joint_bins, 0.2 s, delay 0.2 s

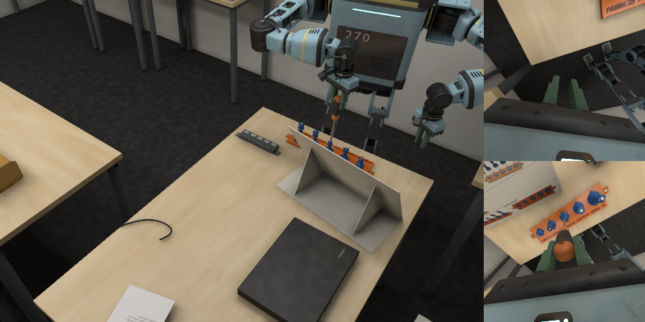R joints 98 23 -86 112 84 -93 -58, 383 -45 992, 0 1 -100, -55 -84 -1, 32. L joints 92 64 -105 129 -112 73 24, 327 277 865, 0 0 -100, -71 -71 1, 21. Torso joints 482. Base. Camera 1688 98 1898, -67 -27 -69, -37 93 0

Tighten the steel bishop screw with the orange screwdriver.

125 128 131 127 126 126 218 0 128 128 128 128 128 128 128 49 128 128 128 128
